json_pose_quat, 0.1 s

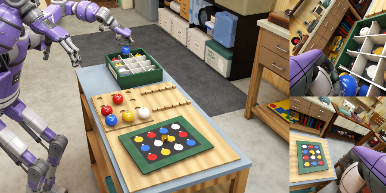R 489 -271 408, 0 0 -100, 100 0 0, 96, tips 15 -12 123, 21 106 124, 4 106 125, -13 107 122. L 416 505 127, 1 23 -97, -99 -14 -4, 0, tips 17 -35 106, 19 -56 108, 6 -45 63, -10 -43 56. Base. Camera 1016 -1058 825, -26 81 -53, 96 29 -2
{"right": {"position": [0.489, -0.271, 0.408], "rotation": [0.000, -0.707, -0.707, -0.001], "gripper": 0.096, "thumb": [0.015, -0.012, 0.123], "index": [0.021, 0.106, 0.124], "middle": [0.004, 0.106, 0.125], "ring": [-0.013, 0.107, 0.122]}, "left": {"position": [0.416, 0.505, 0.127], "rotation": [0.091, -0.753, 0.648, 0.074], "gripper": 0.000, "thumb": [0.017, -0.035, 0.106], "index": [0.019, -0.056, 0.108], "middle": [0.006, -0.045, 0.063], "ring": [-0.010, -0.043, 0.056]}, "base": [0.000, 0.000, 0.000]}

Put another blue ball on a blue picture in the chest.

{"left": {"position": [0.416, 0.505, 0.115], "rotation": [0.095, -0.750, 0.651, 0.074], "thumb": [0.018, -0.041, 0.104], "index": [0.020, -0.051, 0.105]}}
